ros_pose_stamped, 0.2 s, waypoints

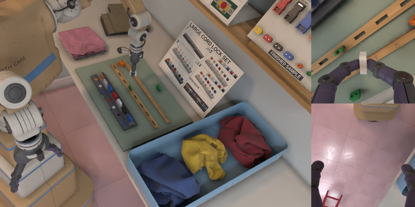R 388 -130 350, 0 0 -100, 0 100 0, 126, tips 0 -74 146, 0 74 147. L 139 576 86, 0 0 -100, -61 80 0, 5, tips 0 11 145, 0 -10 146. Base. Camera 812 -316 1153, -33 57 -75, 77 63 14
right_pose: {position: {x: 0.3876, y: -0.1302, z: 0.3498}, orientation: {x: 0.000, y: -1.000, z: 0.001, w: 0.001}}
right_gripper: {position: 0.1261}
right_thumb: {thumb_x: 0.0000, thumb_y: -0.0744, thumb_z: 0.1461}
right_index: {index_x: 0.0000, index_y: 0.0736, index_z: 0.1467}
left_pose: {position: {x: 0.1386, y: 0.5764, z: 0.0857}, orientation: {x: -0.320, y: 0.947, z: 0.002, w: 0.001}}
left_gripper: {position: 0.0046}
left_thumb: {thumb_x: 0.0000, thumb_y: 0.0115, thumb_z: 0.1448}
left_index: {index_x: 0.0000, index_y: -0.0097, index_z: 0.1459}
base: {forward: 0.0000, left: 0.0000, turn_left: 0.000}

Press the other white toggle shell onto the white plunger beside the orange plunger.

right_pose: {position: {x: 0.3879, y: -0.1299, z: 0.3498}, orientation: {x: 0.000, y: -1.000, z: 0.001, w: 0.001}}
left_pose: {position: {x: 0.1198, y: 0.5450, z: 0.0854}, orientation: {x: -0.162, y: 0.987, z: -0.001, w: 0.001}}
left_gripper: {position: 0.0000}
left_thumb: {thumb_x: 0.0000, thumb_y: -0.0071, thumb_z: 0.1349}
left_index: {index_x: 0.0000, index_y: 0.0191, index_z: 0.1291}
base: {forward: 0.0002, left: 0.0000, turn_left: 0.000}
